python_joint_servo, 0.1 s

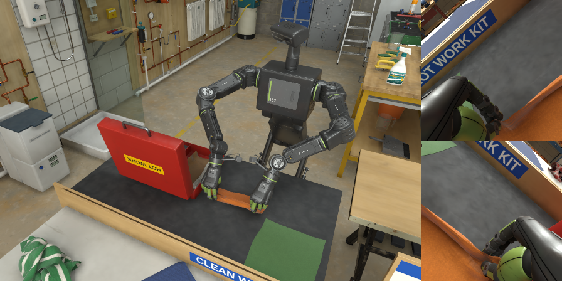R joints 85 21 -113 69 61 -39 62, 639 -89 22, -1 5 -100, 99 15 0, 2, tips 15 37 124, 24 54 126, 6 55 124, -10 42 59, -22 40 54. L joints 89 24 -113 74 61 -41 66, 637 104 45, 0 -7 -100, -100 9 -1, 0, tips 13 -37 123, 23 -48 125, 6 -51 123, -10 -43 56, -22 -42 51. Torso joints 410. Base. Camera 1512 396 996, -72 -42 -56, -51 86 1
right.servo_j([1.492, 0.362, -1.969, 1.201, 1.066, -0.683, 1.082])
right.gripper.move(0.002)
right.move_thumb(0.015, 0.037, 0.124)
right.move_index(0.024, 0.054, 0.126)
right.move_middle(0.006, 0.055, 0.124)
right.move_ring(-0.010, 0.042, 0.059)
right.move_little(-0.022, 0.040, 0.054)
left.servo_j([1.546, 0.420, -1.975, 1.284, 1.059, -0.716, 1.159])
left.gripper.move(0.000)
left.move_thumb(0.013, -0.037, 0.123)
left.move_index(0.023, -0.048, 0.125)
left.move_middle(0.006, -0.051, 0.123)
left.move_ring(-0.010, -0.043, 0.056)
left.move_little(-0.022, -0.042, 0.051)
torso.move(0.410)
base.move(0.000, 0.000, 0.000)

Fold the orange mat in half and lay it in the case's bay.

right.servo_j([1.496, 0.370, -1.969, 1.218, 1.058, -0.687, 1.092])
right.gripper.move(0.024)
right.move_thumb(0.015, 0.026, 0.125)
right.move_index(0.023, 0.067, 0.126)
right.move_middle(0.006, 0.066, 0.125)
right.move_ring(-0.010, 0.040, 0.065)
right.move_little(-0.021, 0.039, 0.059)
left.servo_j([1.546, 0.421, -1.975, 1.284, 1.060, -0.715, 1.158])
left.move_thumb(0.017, -0.052, 0.118)
left.move_index(0.020, -0.038, 0.121)
left.move_middle(0.006, -0.047, 0.121)
left.move_ring(-0.011, -0.043, 0.056)
left.move_little(-0.022, -0.041, 0.051)
base.move(0.000, 0.000, 0.001)
